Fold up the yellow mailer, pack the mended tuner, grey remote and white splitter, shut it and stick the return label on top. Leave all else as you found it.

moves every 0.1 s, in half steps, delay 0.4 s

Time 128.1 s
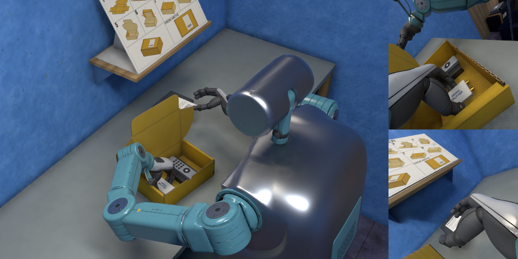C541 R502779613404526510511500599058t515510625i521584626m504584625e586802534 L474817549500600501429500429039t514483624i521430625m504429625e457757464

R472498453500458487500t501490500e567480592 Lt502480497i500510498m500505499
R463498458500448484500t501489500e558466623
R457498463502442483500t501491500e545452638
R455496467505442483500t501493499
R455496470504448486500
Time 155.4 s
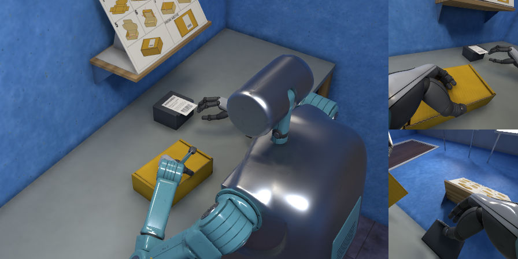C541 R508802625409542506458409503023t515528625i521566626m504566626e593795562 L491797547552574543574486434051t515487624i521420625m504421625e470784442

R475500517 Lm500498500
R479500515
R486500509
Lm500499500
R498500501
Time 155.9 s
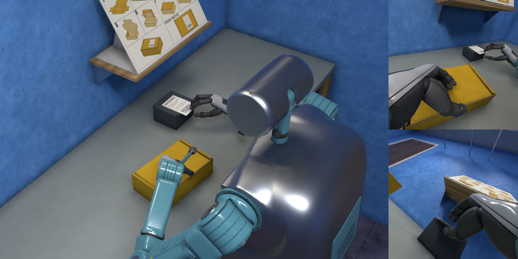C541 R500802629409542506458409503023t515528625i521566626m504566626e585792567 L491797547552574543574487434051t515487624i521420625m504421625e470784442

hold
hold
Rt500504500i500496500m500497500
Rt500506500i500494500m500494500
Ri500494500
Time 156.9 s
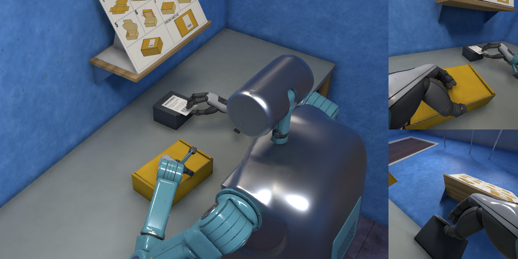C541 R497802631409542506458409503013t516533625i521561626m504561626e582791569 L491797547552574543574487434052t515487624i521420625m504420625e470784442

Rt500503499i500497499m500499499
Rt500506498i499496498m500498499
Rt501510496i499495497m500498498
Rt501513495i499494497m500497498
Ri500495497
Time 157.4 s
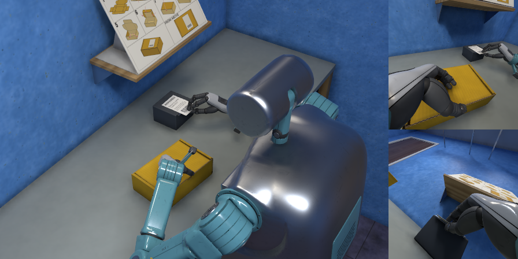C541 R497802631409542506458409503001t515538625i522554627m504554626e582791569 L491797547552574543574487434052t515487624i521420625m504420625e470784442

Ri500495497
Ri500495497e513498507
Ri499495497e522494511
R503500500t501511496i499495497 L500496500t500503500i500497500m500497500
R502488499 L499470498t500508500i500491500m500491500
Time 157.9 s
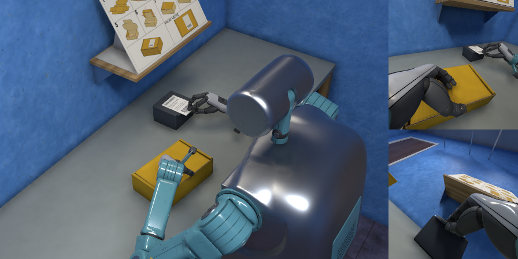C541 R497802631409542506459409503000t515539624i521551626m504552625e582791569 L491797547552574543574487434052t515487624i521420625m504420625e470784442

R500472500 L494446492504506502500t500513500i500486500m500486500
R501462502 L474448467514522511500t500517500i500483500m500484500e458470457
R503454500 L448468439525538521500t500517499i500484499m500484500
R501436494 L435486424531546526500
R497424484499502498500t502510497i500498498m501497499 L437494425533546525500
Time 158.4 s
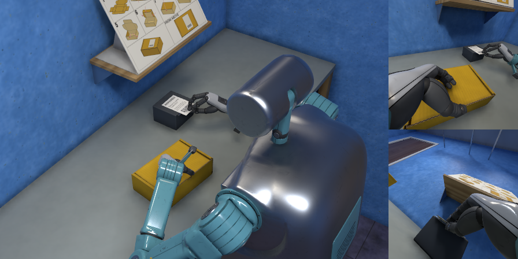C541 R497801631409542506458409503000t515539624i521551626m504552624e585790571 L491795547552574543574487434058t515489624i521417625m504416625e470784443

R491436448495506497500e553506480 L448498439528538521500i500499500
R484458407492508496500e565512460 L459498456521528516500
R482474383489510496500e571510455 L477498475512516508500
R481480379489512496500e575494475
R483484390492510496500e577466515
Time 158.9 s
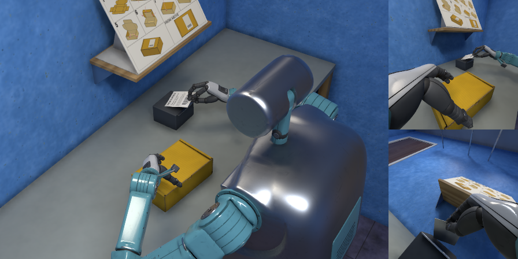C541 R497787630410543507457410504000t515540624i520549625m504552624e591790571 L479787533552574542549514414096t515510624i521396624m504396625e459773421

R483482403492508499500e569424573
R484482407492508499500e544402601
R484486397490510498500e505420586
R483490387488512494500
R482492383488512492500
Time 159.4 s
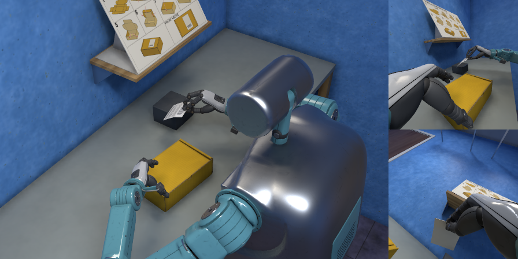C541 R493780602413548511454413515000t515539624i521549625m505552625e611788567 L474787526552574543536526411096t515511623i521396625m504396625e457767412

R483492387488510492500
R487492408491508495500t503510497m500496498
R490492434495506497500
R494494464
hold
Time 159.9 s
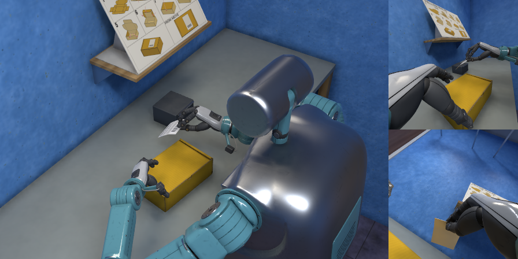C541 R489776574416552515453416528000t515539624i521549625m505552625e611775583 L474787526552574543536526410096t515511623i521396625m504396625e457767412

hold
R500504503497500503500 L503502503
R500524500491506508500 L514510520
R502546496484512513500 L527518537
R508552488486510511500 L536522548
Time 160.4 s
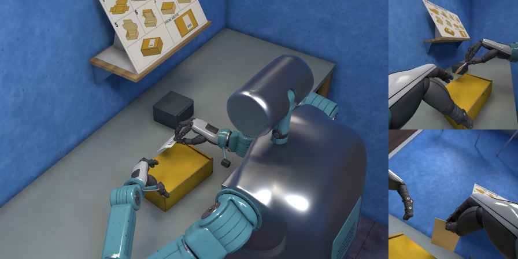C541 R487775559418555516452419534000t515539624i521549625m505552624e602784577 L474787526552574543536526410096t515511623i521396625m504396625e457767412

R516544482494506508500e527522447 L536522551
R522538480i500499499 L535524549
R522536480 L530526543
R519534482 L521526532
R516532485 L510528522
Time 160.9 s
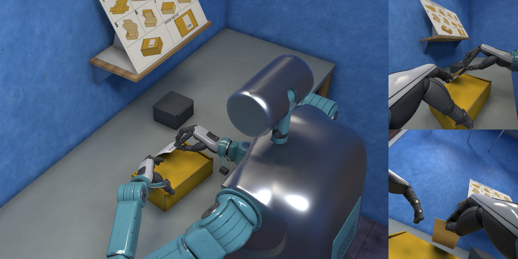C541 R488782558416551516459419543000t515539624i521549625m505552624e605789568 L478790533553574542536526410096t515511623i521396625m504396625e458772419

R511530488 L505528516
R508526491 L504526512
R503516497 L501520507
L498518504
R495500504 L498518501
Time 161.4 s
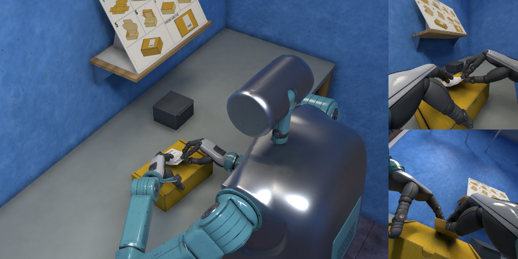C541 R493791554415550517461419544000t515539624i521550625m505552624e612790561 L485797543553574542536526410096t515511623i521396625m504396625e462778429

R495500507 L498516501
L498512501
L500510500
Lt498499500
Lm498503501
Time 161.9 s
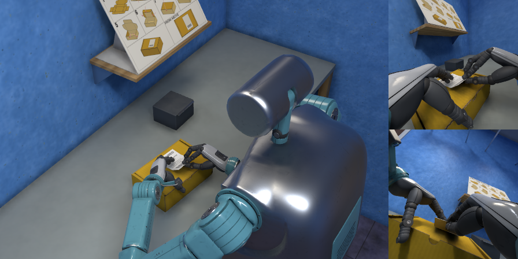C541 R494795553415550517461419544000t515539624i521550625m505552624e612790560 L485802545553574543536526410096t516511623i521396625m504395625e464779431

Lt498498500m497504501
Lt497499500
Lm497505501
R497500500
Lt498499500
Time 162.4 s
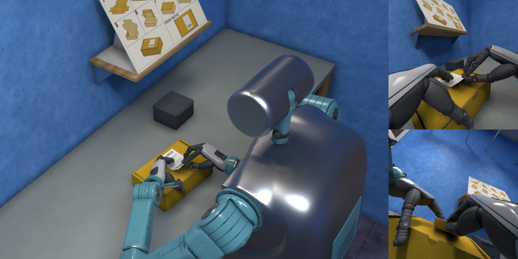C541 R493795553415550517461419544000t515539624i521550625m505551624e612790560 L485803545552573544536527411096t516511623i521396625m506393625e464780430

R498500501 Lm497506501
hold
Lm497507501
Rt502505499i500499500m500498499 Lm497507502
Rt499500500i500501500m500499500
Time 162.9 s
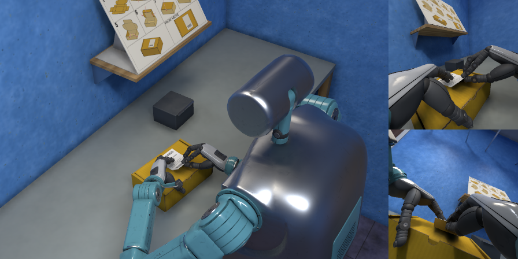C541 R493795553415550517461419544000t515539624i521550625m505551624e612791560 L485802545552573544536528411096t515511623i521396625m505394625e464780430

Rt500499500m500501500 Lt499499499
Rt500498500i500502501m500502500 Lt499498499m497507501
Rt500498500m500503500 L499510498t499498500m497508501
Rt501498499i500506501m500504500 Lt500500501
Rt501492499i500515501m500508500 L499510498494500499500t501501501
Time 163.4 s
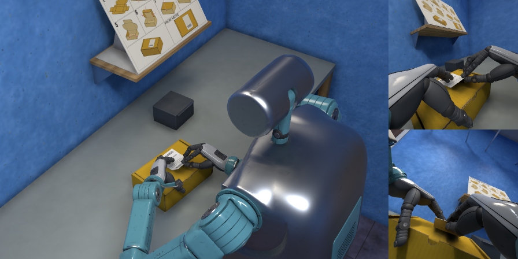C541 R493795553415550517461419544000t515539624i521551626m505552624e612790560 L485802545552573544536528411096t515510623i521396625m504394625e464780430

Rt501491500i500511500m500507501
Rt500491500i500509499m500506501
Ri501503499 Lm497508501
R505500493t501497500
R517498483 Lt500497500
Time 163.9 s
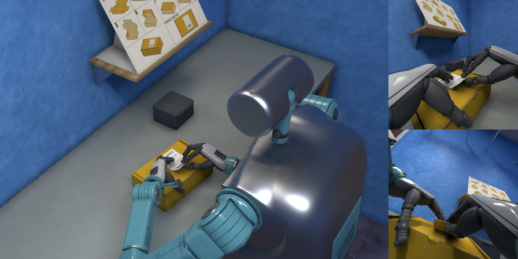C541 R493795553415550517461419544006t515535624i520554627m505556624e612790560 L485802545552573544536528411096t515511623i521396625m504395625e464780430

R527496473t502500500
R535494467t502501500 Lt499495501
R536494468t502502500 Lt499495501
R538494467497500500500t503502500 Lt499498501m494495500
R525496477t500504500 Lt499501500m494497500
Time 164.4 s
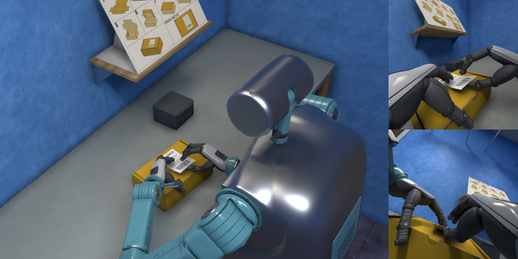C541 R494795553415550517461419544021t514526624i521562626m505562625e613790560 L485802545552573544536528411096t516512623i521396625m505396625e464780431

R510500490 Lt500503500m493496500
Rt499503500 Lm493496500
Lm493495500
Lm494498500
hold
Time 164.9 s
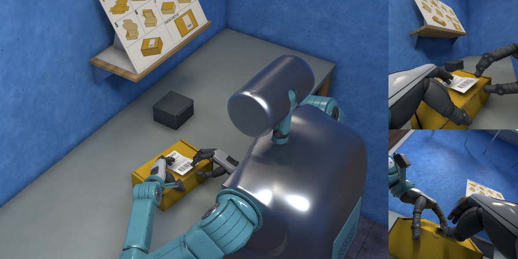C541 R503793545415550517461419545019t516528624i521562626m505562625e619789556 L486802545552573544535528411094t515508624i521396625m506401626e464780430

R486498521498498491500 L496506501489502496500m495499500
R469492551492496478500 L494496502478506492500
R454486573488492469500 L493490503471506490500m496500500
R448488578486490467500 L495490504468502490500m497500501
R447496574484494471500 L495492504468500490500
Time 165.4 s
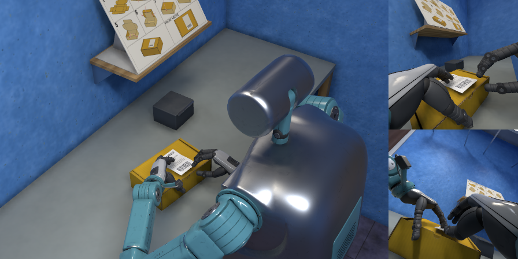C541 R503793544415550517461419545016t515531624i521562626m505562625e620789556 L485802545552573544535528411096t515510624i521396625m503396625e464780430

R446508564485498479500 L495494504468500490500m498500501
R452518552487498484500 L497494505468500490500m498500500
R462524542491500489500 L498496504470498491500m498500500
R476524527493500495500 L500498503477498493500m498501500
R489524509 L500504500486500496500
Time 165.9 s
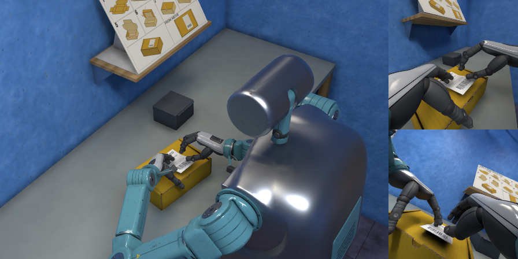C541 R492792561429570507441435549016t515531624i521562626m505562625e608784574 L485799545559576527533508406096t515510624i521396625m502395625e459774438

R505518493 L494506502m498501501
R518512480 L488508510m499501501
R527508473t499497501 L480508516
R530506470t499495501 L475508520
R530506470t499493502 L475508520m497494499
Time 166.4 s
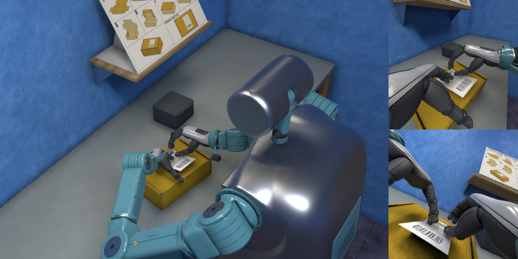C541 R484797570435576501436444553015t515532624i521562626m505562625e600782580 L484796546563576513534488407096t515510624i521396625m503395625e457769445

R530506470t499492502 L476508522m497493499
R530504470t499491502 L476508522m496492499
R530506470t498491502 L475508520m496491499
R522506477t498491502 L481508515m496490499
Rt498490502 Lm495490499
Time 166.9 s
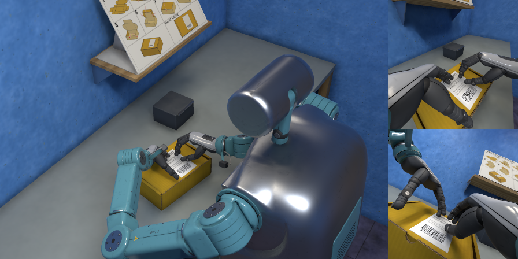C541 R490798564434575501436444552011t516536623i521562626m505562625e605782577 L480796550564576513533488406096t515510624i521396625m505401626e457768449

Lm495491499
Rt498490502 Lm495490499
Rt498489502 Lm495490498
R504492512t498482501i500506500m499506500 L493488495e489486499
R510470531t498475500i500511500m499511500 L491456489m495490498
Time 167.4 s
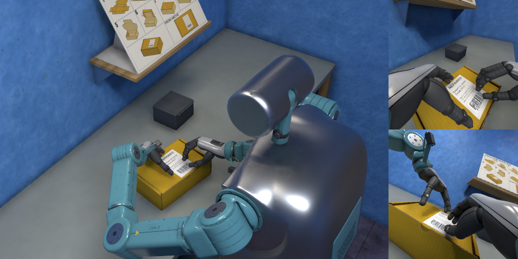C541 R496798558434575501436443552013t516534624i521562626m505562625e610783575 L476796554564576513533488406096t515510624i521396625m505398626e457766454

R516460561t498472499i500513500m500514500e522446546 L481434464m499497500
R523462589t500487499e537420555 L471434426m503505501
R529472603t501502500m500505500e544404554 L459444399m504507501
R528476604t501509500e539394554 L457452393m503506501
R523480592t501509500e527402543 L463460407
R518482573 L469468424
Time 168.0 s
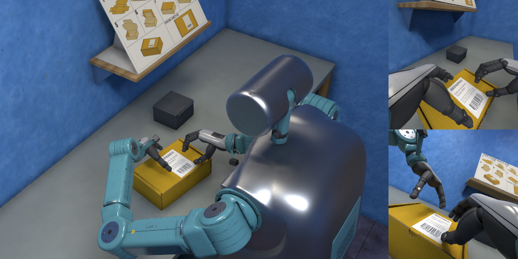C541 R497793565435576501436444553045t514512625i521572626m504572625e612777580 L474788551564576512533487407096t515510624i521396625m500388624e454762451

R511490545 L481480451
R505498519
L497498497
hold
hold
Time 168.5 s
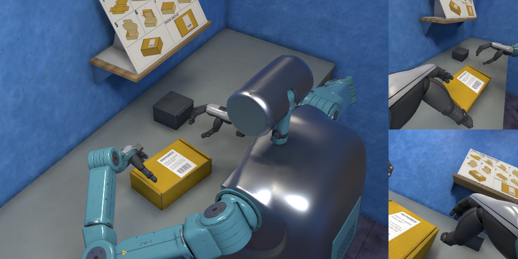C541 R504787589434576501436444552046t515516624i522576626m504577625e621752593 L465776527564576512534487407096t515510624i521396625m504395625e448757428

hold
hold
R502500499
hold
hold
hold
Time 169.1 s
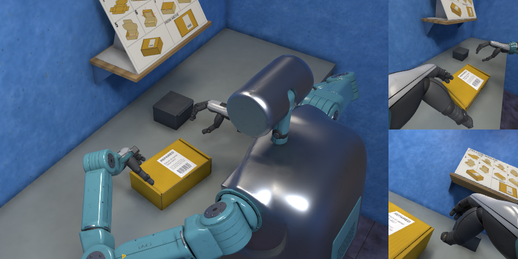C541 R504787591435576501436444553045t515517624i522576626m504577625e621750593 L464775524564576512533486407096t515510624i521396625m504395625e448757426

hold
hold
hold
hold
hold
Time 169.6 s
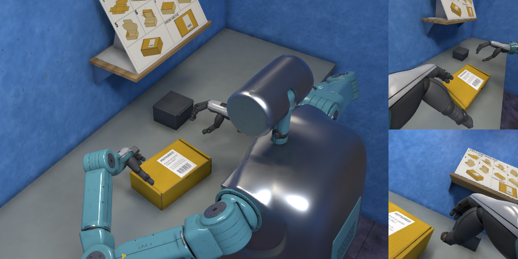C541 R504787591435576501436444553045t515517624i522576626m504577625e621750593 L464775524564576512533486407096t515510624i521396625m504395625e448757426

hold
hold
hold
hold
hold
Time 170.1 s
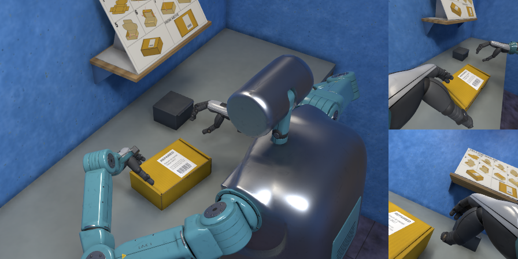C541 R504787591435576501436444553045t515517624i522576626m504577625e621750593 L464775524564576512533486407096t515510624i521396625m504395625e448757426

done
